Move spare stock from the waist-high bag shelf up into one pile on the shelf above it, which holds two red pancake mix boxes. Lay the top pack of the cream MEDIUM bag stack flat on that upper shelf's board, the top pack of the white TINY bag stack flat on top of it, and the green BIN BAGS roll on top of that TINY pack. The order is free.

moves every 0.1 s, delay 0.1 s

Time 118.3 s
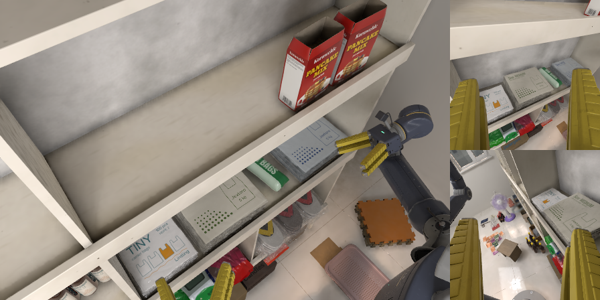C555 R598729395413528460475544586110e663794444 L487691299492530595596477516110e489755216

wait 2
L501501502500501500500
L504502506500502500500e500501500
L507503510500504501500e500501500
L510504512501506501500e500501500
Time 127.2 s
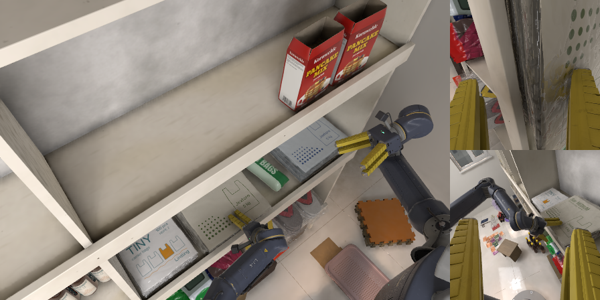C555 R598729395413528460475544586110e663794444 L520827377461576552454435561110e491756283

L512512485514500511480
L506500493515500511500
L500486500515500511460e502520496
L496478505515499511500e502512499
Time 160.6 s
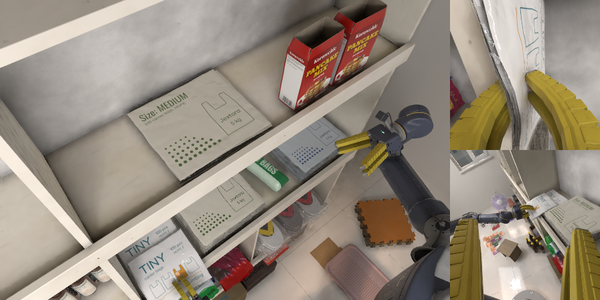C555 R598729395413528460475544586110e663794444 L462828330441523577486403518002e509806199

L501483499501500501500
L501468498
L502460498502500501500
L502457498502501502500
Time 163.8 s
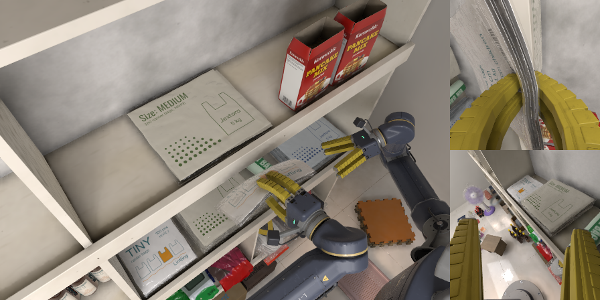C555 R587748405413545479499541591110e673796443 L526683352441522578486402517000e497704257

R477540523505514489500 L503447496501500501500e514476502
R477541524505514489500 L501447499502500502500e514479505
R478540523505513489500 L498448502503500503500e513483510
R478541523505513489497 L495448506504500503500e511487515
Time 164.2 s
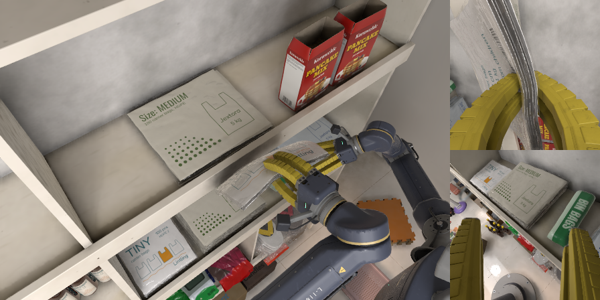C555 R577765415420560498522533592106e676794444 L527660351441520578488402516000e504693258

R477540523505514489500 L491451511505500504500e509492520
R477540523505514490500 L488456515506500505500e506498524
R477540523505513490500e486489504 L484467519507500505500e501506527
R477540523504513489500e486479507 L481479525508500506500
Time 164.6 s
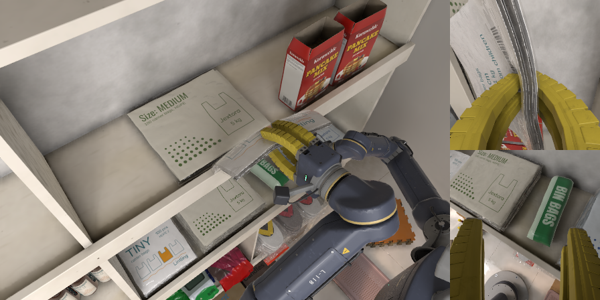C555 R567783425432571517544522587103e671792445 L523640356440514579492401511000e508688266

R478540523504513489500e483474508 L477490530509500507500
R478540523505513489497e479474507 L474499533509500507500
R478539522505513489500e474470506 L473503534509500507500
R479536521504512490500e472467505 L475504532509500506500
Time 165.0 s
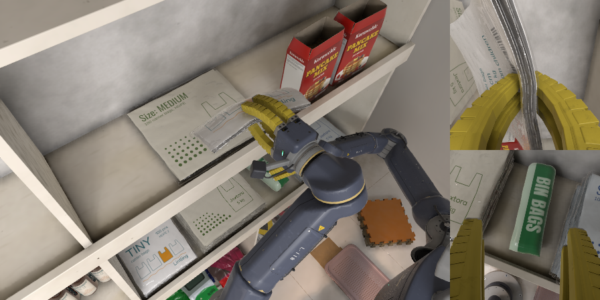C555 R558801435449580533562508578103e664783448 L513636369440500580500400500000e506696278

R487522514503507494500e482476503 L484502520506500504500
hold
R500500500
L501500499
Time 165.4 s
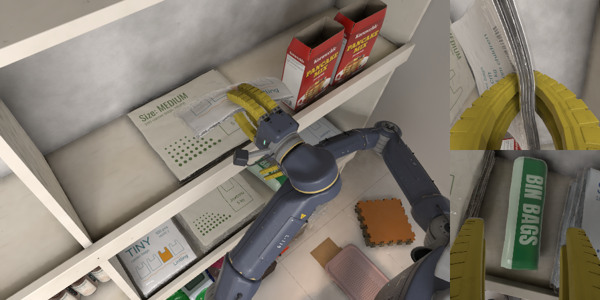C555 R553809440459582540569500572101e656774449 L508637376440492579505400493000e504704284

hold
R500500500
hold
hold
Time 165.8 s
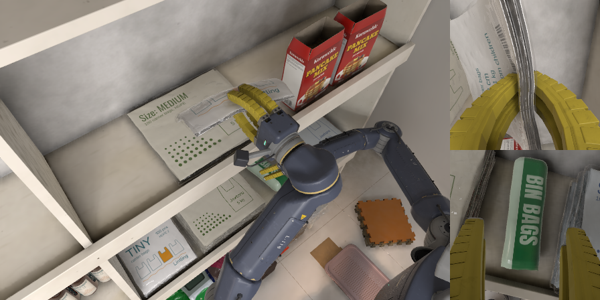C555 R553809440459582539569500572101e656774449 L508637376440492579505400493000e504704284

hold
hold
hold
hold
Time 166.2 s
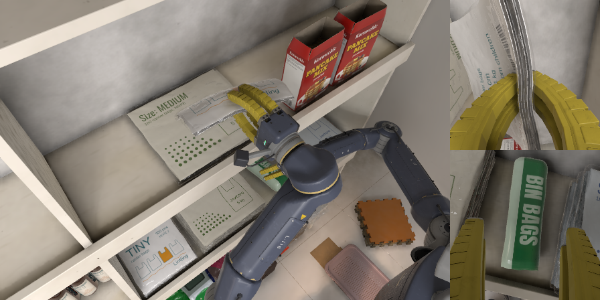C555 R553809440459582539569500572101e656774449 L508637376440492579505400493000e504704284

hold
hold
hold
hold
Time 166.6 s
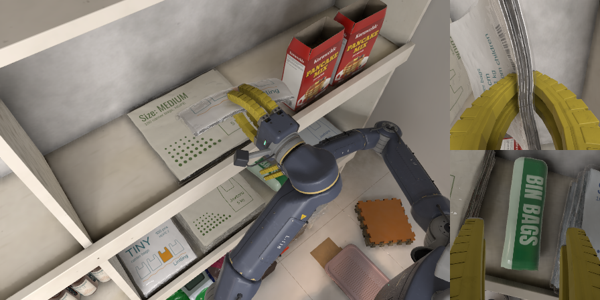C555 R553809440459582539569500572101e656774449 L508637376440492579505400493000e504704284

hold
hold
hold
hold
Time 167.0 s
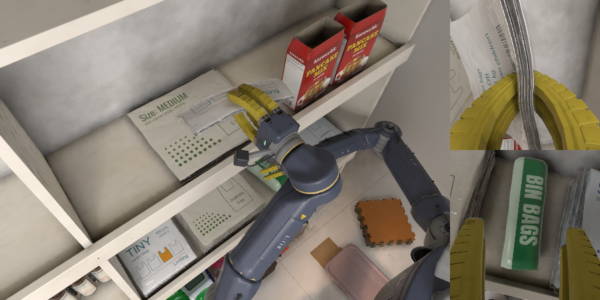C555 R553809440459582539569500572101e656774449 L508637376440492579505400493000e504704284

R497513504500501500500e499502499 L487500516501496501500
R495526507500502500500e499505499 L475500532501491501500
R494531509e499506499 L469501541500489500500
R495528507e499506499 L471500537501489501500
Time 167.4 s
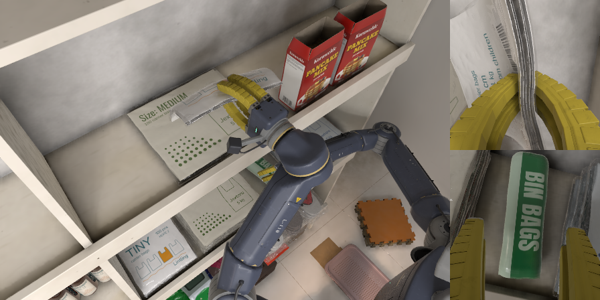C555 R551816442460582540570500571101e656775449 L501638386434492574505400494000e506704289

R495524504e499506499 L472500534501490501500
R495523505e498506499 L472504535501491501500
R496523505e498505499 L476510530501493501500
R497521504e498505499 L480517524
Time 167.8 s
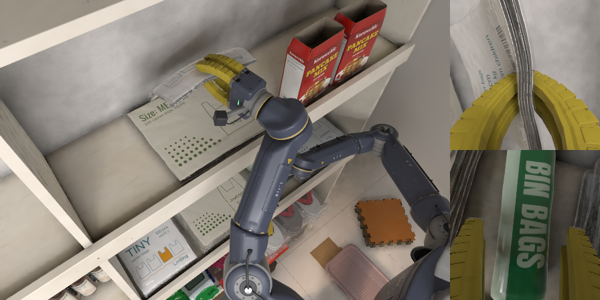C555 R549827445459582540570500571101e655777449 L489639401424492564506400495000e515702301

R497512502 L484522518500499500500
R499504501500500500460 L489524513
R500499500500500500460 L500524502498500498500
R500499500500500500460 L508524490497500496500
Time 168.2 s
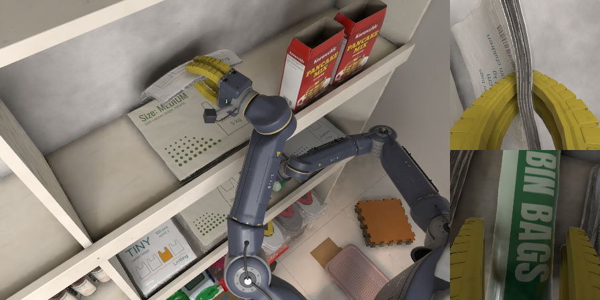C555 R548831446460582540571500571101e654779448 L483649408423493563506400495000e515707306

R500499499500500500460 L512523483496500494500e490508491
R500500499500500500460 L513523481494499492500
L514525483492499490500
L512525485491500489500
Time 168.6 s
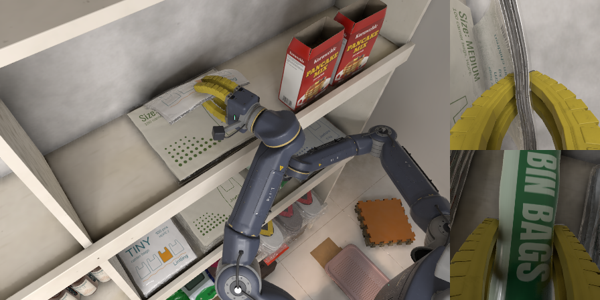C555 R548831445459582540570500571061e654779448 L488659401422504563497400503000e510712303

L510525487490500487500
L508524488489499485500
L508523491488499485500
R501500500500500500496 L507521492488500485500
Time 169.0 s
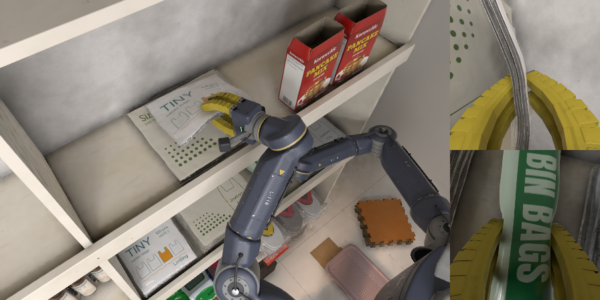C555 R548831445459582540570500571052e654779448 L492670396425528560478404517000e510713303

L506520493488500485500
L505518494489500486500
L503511497493500491500
hold
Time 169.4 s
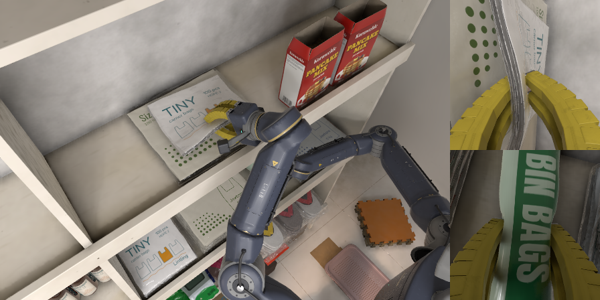C555 R548831445459582540571500571051e654779448 L495678393433551554460414532000e512710304

L500500499499500499500
hold
hold
hold
hold
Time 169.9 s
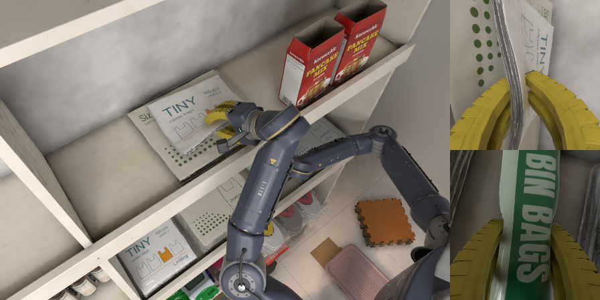C555 R548831445459582540570500571051e654779448 L495679393434553553458415533000e513709304

hold
hold
hold
hold
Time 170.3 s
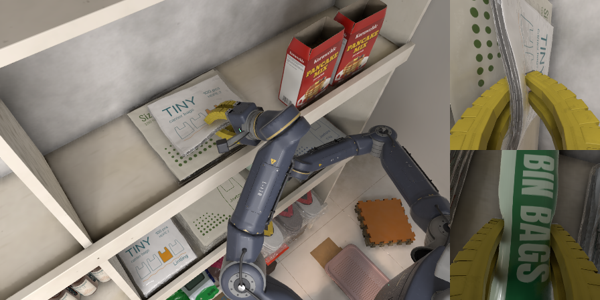C555 R548831445459582540571500571051e654779448 L495679393434553553458415533000e513709304

R500500500
hold
hold
hold
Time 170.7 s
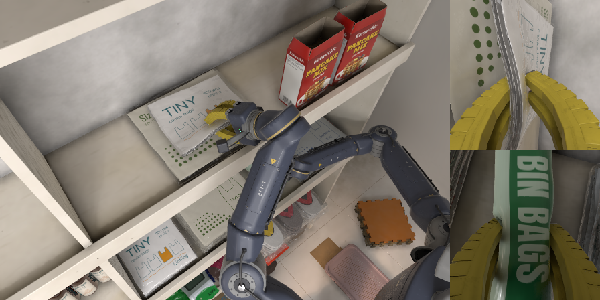C555 R548831445459582540571500571050e655779448 L495679393434553553458415533000e513709304

hold
hold
hold
hold
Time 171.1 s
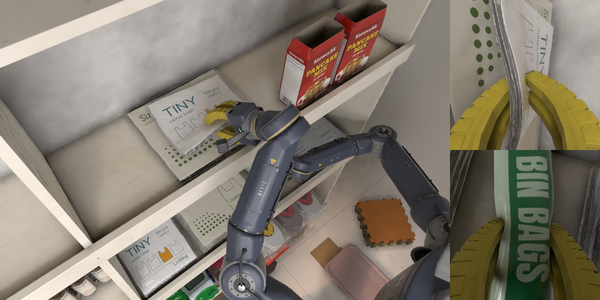C555 R548831445459582540571500571050e654779448 L495679393434553553458415533000e513709304

hold
hold
hold
hold
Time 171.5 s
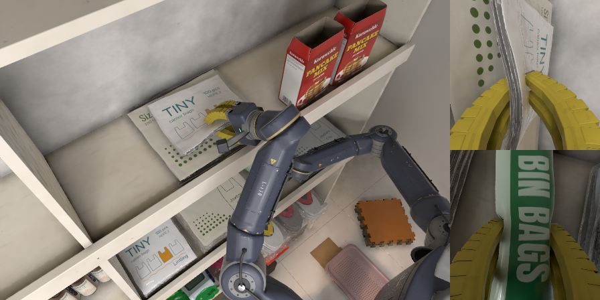C555 R548831445459582540570500571050e654779448 L495679393434553553458415533000e513709304

hold
hold
hold
hold
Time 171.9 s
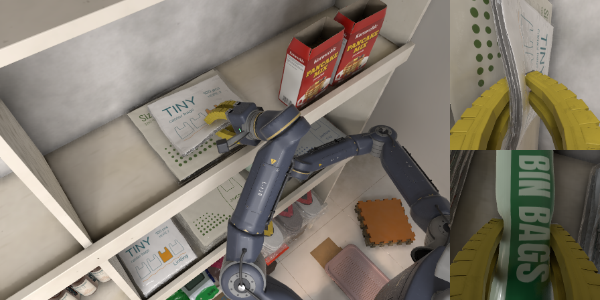C555 R548831445459582540570500571051e655779448 L495679393434553553458415533000e513709304

hold
hold
hold
hold
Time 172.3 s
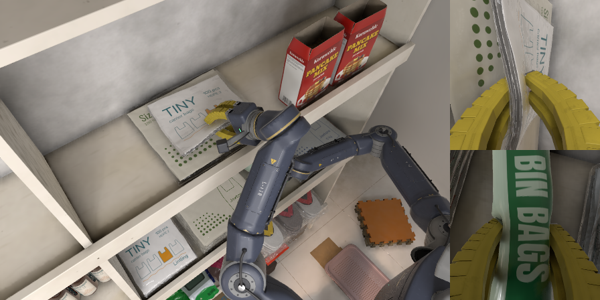C555 R548831445459582540571500571050e655779448 L495679393434553553458415533000e513709304

hold
hold
R500500500500500500496
R500500500500500500509
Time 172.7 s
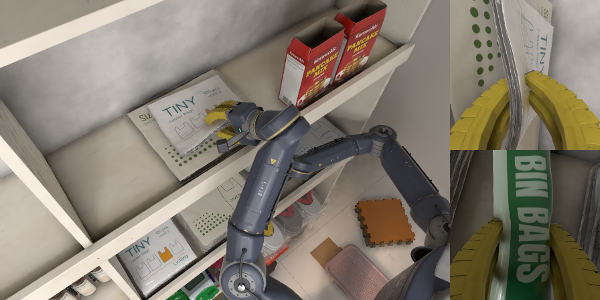C555 R548831445459582540571500571050e654779448 L495679393434553553458415533000e513709304

hold
hold
R500500500500500500507
hold
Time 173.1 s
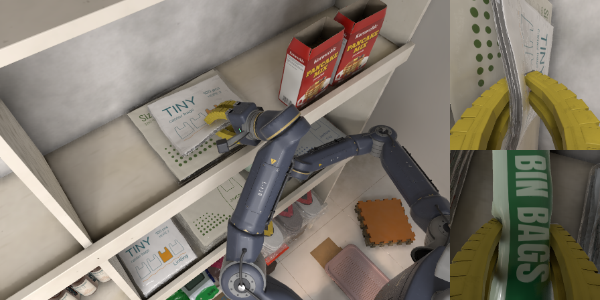C555 R548831445459582540571500571051e654779448 L495679393434553553458415533000e513709304

hold
hold
hold
hold
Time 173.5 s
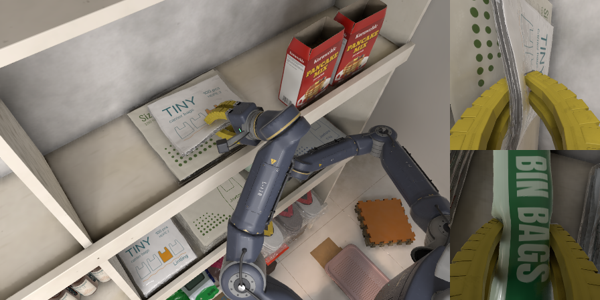C555 R548831445459582541571500571050e655779448 L495679393434553553458415533000e513709304

hold
hold
hold
hold
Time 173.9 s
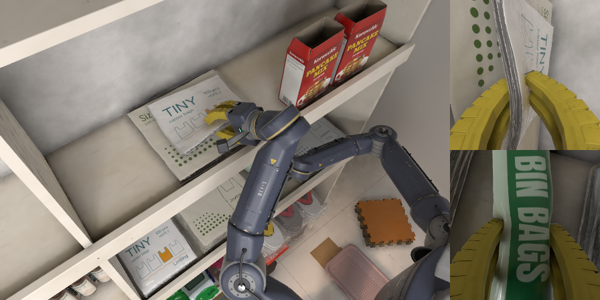C555 R548831445459582540571500571050e655779448 L495679393434553553458415533000e513709304

hold
hold
hold
hold
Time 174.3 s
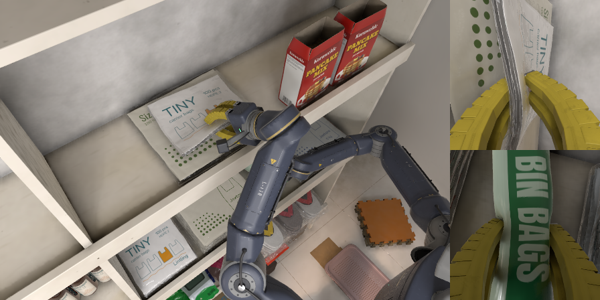C555 R548831445459582541571500571050e654779448 L495679393434553553458415533000e513709304

hold
hold
hold
hold
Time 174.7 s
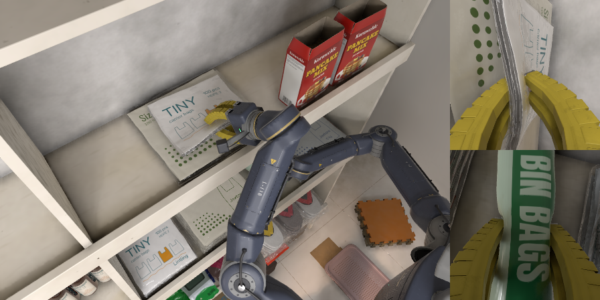C555 R548831445459582540571500571051e655779448 L495679393434553553458415533000e513709304

hold
hold
hold
hold
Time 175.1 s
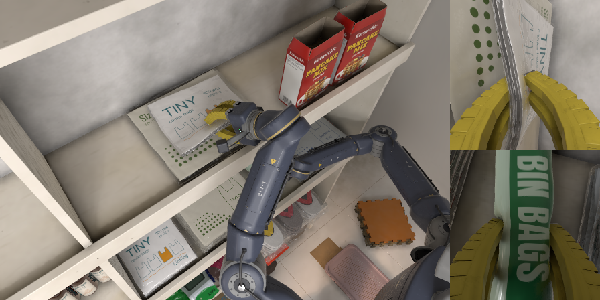C555 R548831445459582540571500571051e655779448 L495679393434553553458415533000e513709304

hold
hold
hold
hold
hold
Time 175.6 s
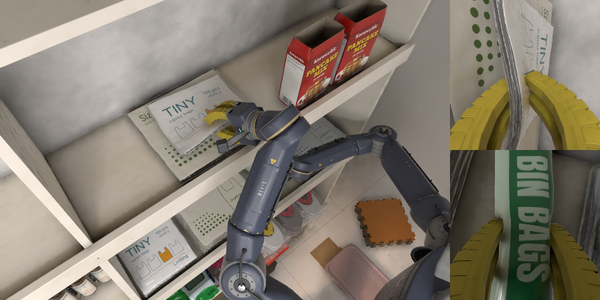C555 R548831445459582540571500571051e655779448 L495679393434553553458415533000e513709304

hold
hold
hold
L500500500500500500540
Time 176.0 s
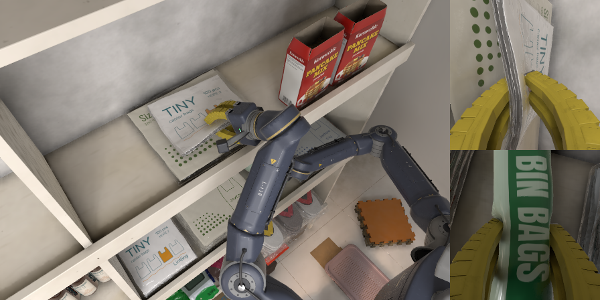C555 R548831445459582541571500571051e655779448 L495679393434553553458415533000e513709304

L500499501499500499540
L500497501498500498540
L500496501498500497540
L500496500498500497540
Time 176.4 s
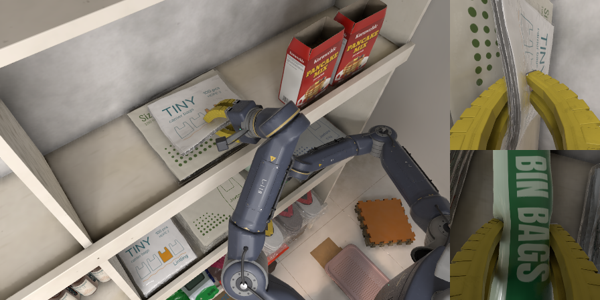C555 R548831446459582541571500571050e654779448 L495678393435556552457417535012e514707305

L499496501498500497540
L500496501498500498537
L500497501498500498500
L499497500498500497500
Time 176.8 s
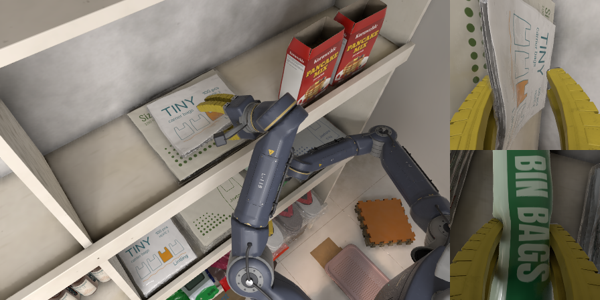C555 R548831445459582541571500571051e654779448 L494676393438560550454420538067e517704306

hold
hold
hold
hold
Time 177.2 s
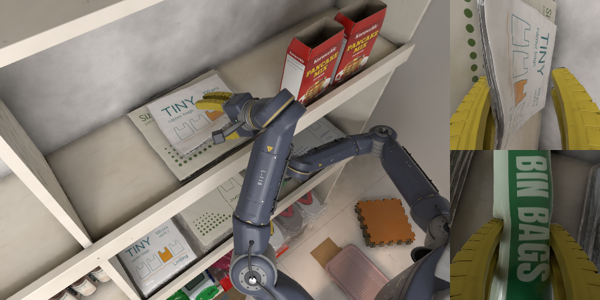C555 R548831445459582540571500571050e654779448 L494676393439562549452421539071e518703307

hold
hold
hold
hold
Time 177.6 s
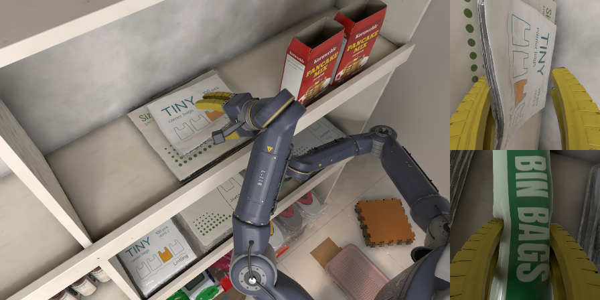C555 R548831445459582540571500571051e654779448 L494676393439562550452421539071e518703307

R501484498 L507498491499500499500
R503467496 L514496482498500498500
R503458495 L517494477498500497500
R503458495 L517495478498500497500e498481478
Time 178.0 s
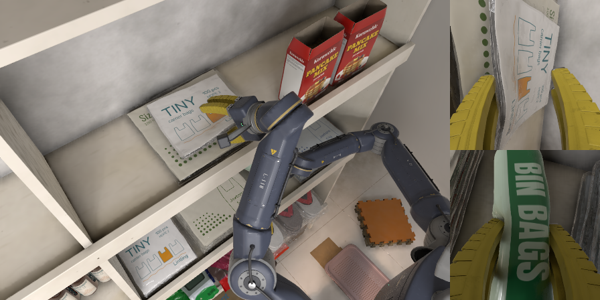C555 R549822444459582540571500571051e655775449 L498675388440563549451423540071e517701304

R503459493 L518496477498501497500e497477471
R505460488500499500500 L521496472498502498500
R505463481 L523496468499504499500
R506465474501498500500 L524496466500505499500
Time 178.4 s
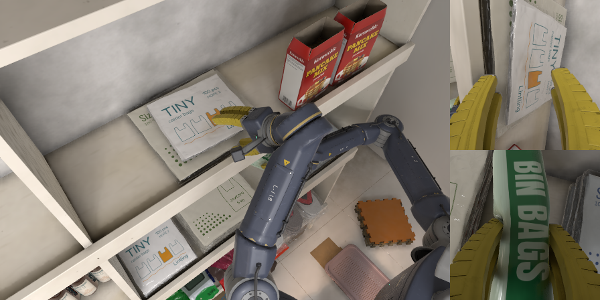C555 R551805440459582540570500571051e655765450 L506673377442566548450425543071e515693292

R507467465501498500500 L521496462501506500500
R508468459501497501500 L517498460500507500503e488497462
R508469457500497501500 L509500459500508500500e486503463
R508469457500497500500e482471496 L501501458500508499505e484507461
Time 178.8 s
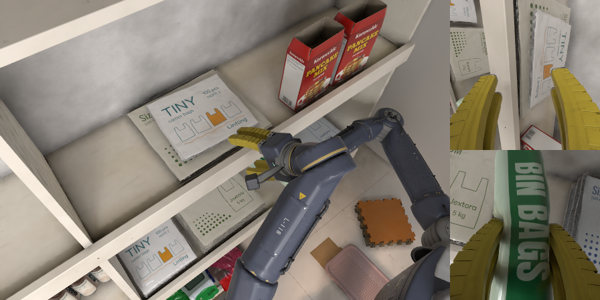C555 R554791425456581540567500574051e651756451 L515672361446564554455423546071e510689276

R509469456500497500500e481462494 L493502455500508499500e484509455
R508469456501497500500e479461492 L486504454499508499510e484512451
R508469457501497500500e477466490 L481505454499508499500
R507468458500497501500e475468488 L477506456499509499505
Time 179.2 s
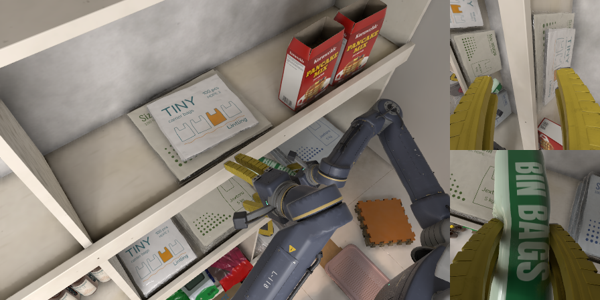C555 R558777406454580539564500577051e643742448 L511673341453564561461423551082e503693257

R506466459500497501500 L474508459499508499500
R506465460500497501500 L472509461499508499507
R504464461501497501500 L470510464499508499500
R503463461501497501500 L466511466499507499508e489529476
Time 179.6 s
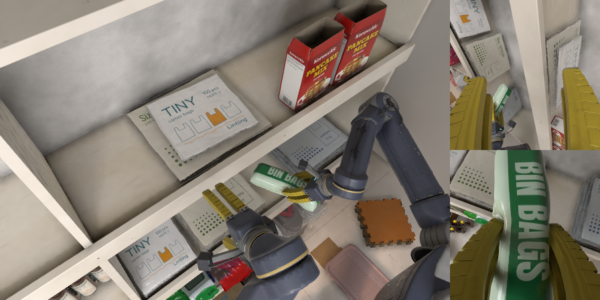C555 R561763388450579537560500580051e632728443 L499676324462565566467424556095e496705241

R502461463501497501500 L465512467498507499500e492526475
R502460464501497502500 L464512468498507500508e496522471
R501459465501497502500 L464512468499507500500
R499458466501497502500 L466512470499506499500
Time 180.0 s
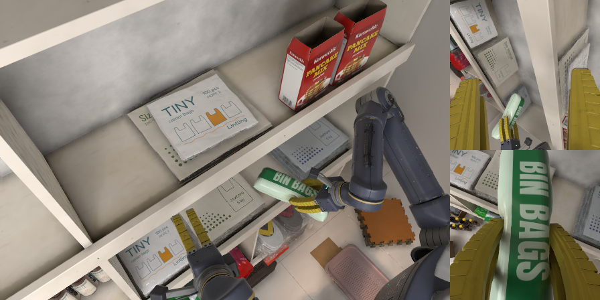C555 R562746372447576537557500582051e623712433 L484682309470566568473425561110e492716229

R498457468501496502500 L479508482
R499456469501496503500 L493502494500501500500
R499455471501497503500
R497455473501498502500
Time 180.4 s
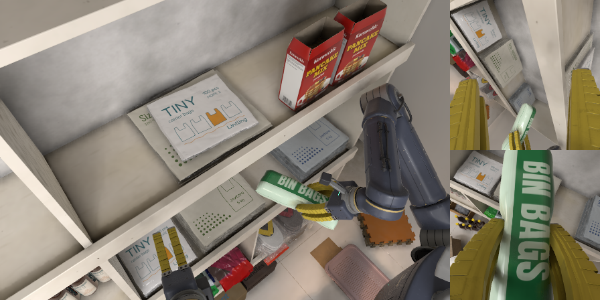C555 R561727359443574535552500585051e618697422 L476684303474567570476426562110e491722224

R496454476501498502500e500471475
R496452479501498502500
R494451484
R493450487501499501500
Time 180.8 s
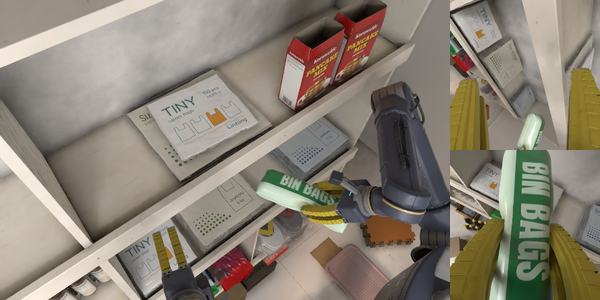C555 R559707349441573534550500587051e618683410 L476684303474567569475426562110e491722224

R492448490
R491448493
R488451497
R485454501e506484481
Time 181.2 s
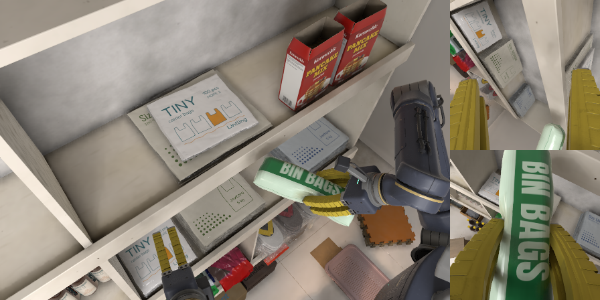C555 R555685345441573534550499587051e624671400 L476684303474567569475426562110e491722224

R480460508
R475465514500500501500
R470469520
R470475522500500501500
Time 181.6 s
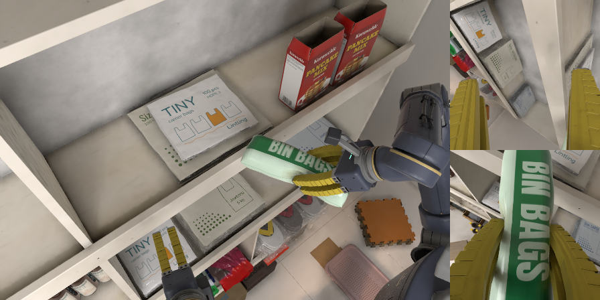C555 R546668349441574534549500587051e625665392 L476684303474567569475426562110e491722224

R480486515
R494495505
hold
hold
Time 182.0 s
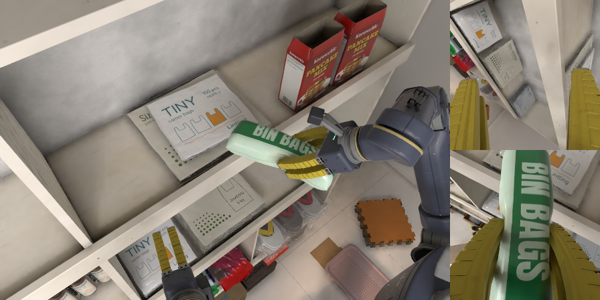C555 R539663354441573534549500587051e623664389 L476684303474567569475426562110e491722224

hold
hold
hold
hold
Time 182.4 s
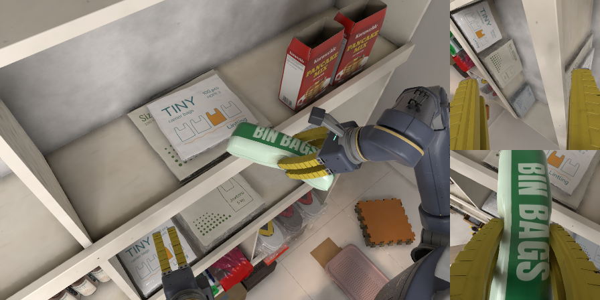C555 R539663354441573534549500587051e624665389 L476684303474567569475426562110e491722224

hold
hold
hold
hold
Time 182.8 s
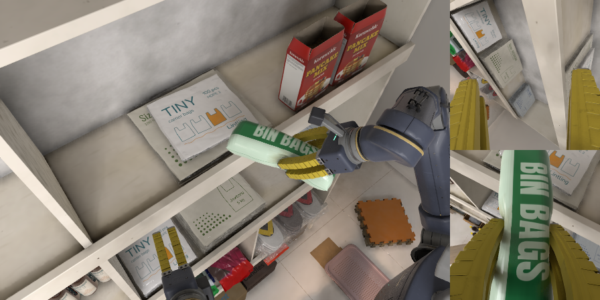C555 R539663354441573534549500587051e624665389 L476684303474567569475426562110e491722224

hold
hold
hold
hold
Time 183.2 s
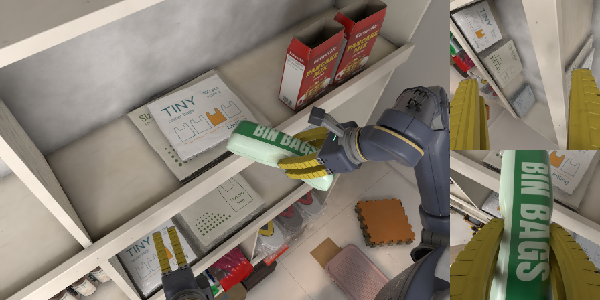C555 R539663354441573534549500587051e624665389 L476684303474567569475426562110e491722224

hold
hold
hold
hold
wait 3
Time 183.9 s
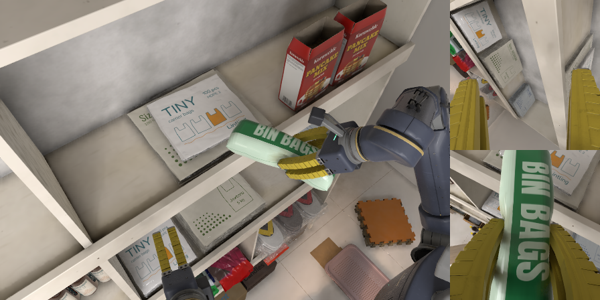C555 R539663354441573534549500587051e624665389 L476684303474567569475426562110e491722224

hold
hold
hold
hold
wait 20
